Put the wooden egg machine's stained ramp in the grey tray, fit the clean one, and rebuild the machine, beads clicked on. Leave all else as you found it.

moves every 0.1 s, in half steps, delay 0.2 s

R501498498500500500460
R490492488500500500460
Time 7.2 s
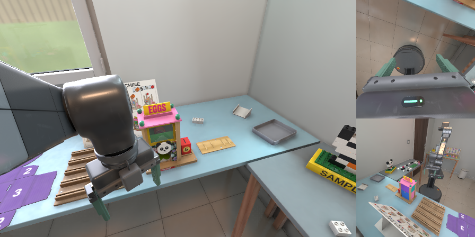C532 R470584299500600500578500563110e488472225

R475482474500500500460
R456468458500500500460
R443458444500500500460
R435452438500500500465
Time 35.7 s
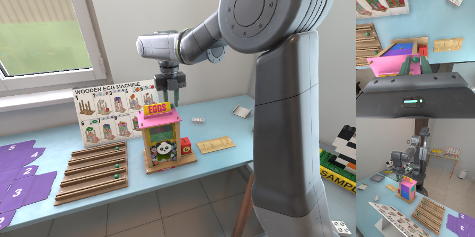C532 R489577391500600500596500528017e527498309

hold
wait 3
R502484498
R500472498
R490464495
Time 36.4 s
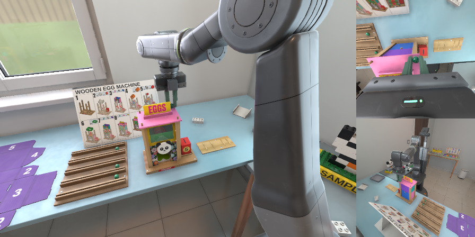C532 R489577391500600500596500528016e527498309

R477476492
R447484488
R421484480
R406482474
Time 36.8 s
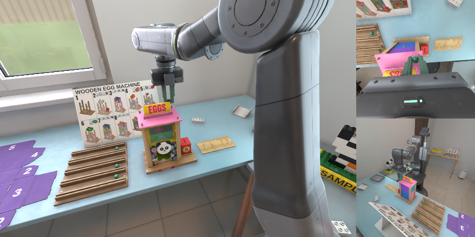C532 R480571389500600500596500528016e525498309

R402484474
R400494474
R404508474
R414532477
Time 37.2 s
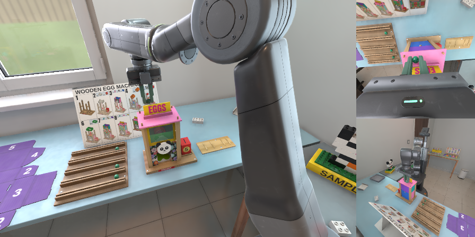C532 R459569384500600500596499528016e516502310

R425558482
R441580485
R455590486
R463594489
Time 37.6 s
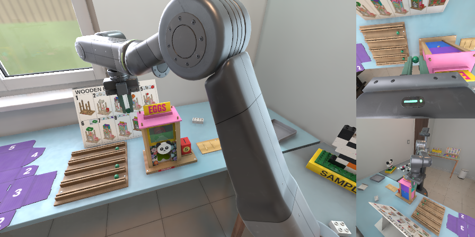C532 R444580381500600500596499528016e505507312

R465594489
R463594489
R463594489
R463596489
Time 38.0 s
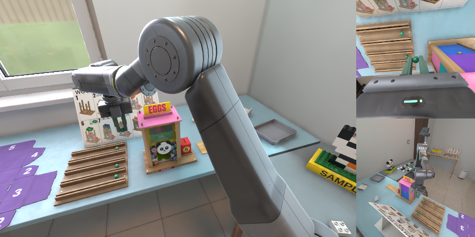C532 R436601379500600500596500528016e497513315

R465594491
R469586491
R473578492
R482560495
